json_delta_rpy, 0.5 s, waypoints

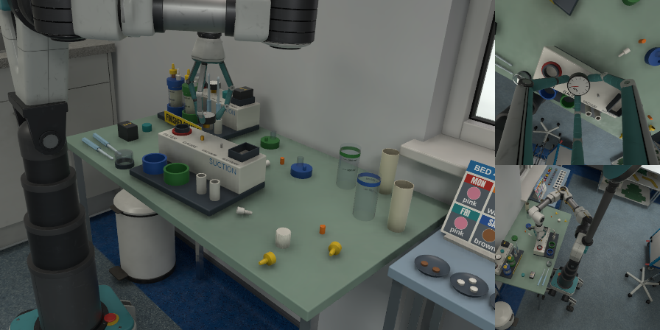R 394 -77 954, -5 1 -100, 19 -98 -2, 42, tips 0 -25 199, 25 15 199, -24 14 199. Base. Camera -241 -1096 1394, 55 72 -44, 80 -59 3

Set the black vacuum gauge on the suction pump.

{"arm": {"position": {"x": -22.0, "y": -13.4, "z": -5.6}, "rotation": {"roll": 0.1, "pitch": 0.5, "yaw": 9.1}, "grip": 0.15, "thumb": {"thumb_x": 0.0, "thumb_y": 13.9, "thumb_z": -3.7}, "index": {"index_x": -18.6, "index_y": -10.5, "index_z": -6.0}, "middle": {"middle_x": 18.6, "middle_y": -11.6, "middle_z": -5.9}}, "base": {"forward": 0.0, "left": 0.1, "turn_left": 0.0}}
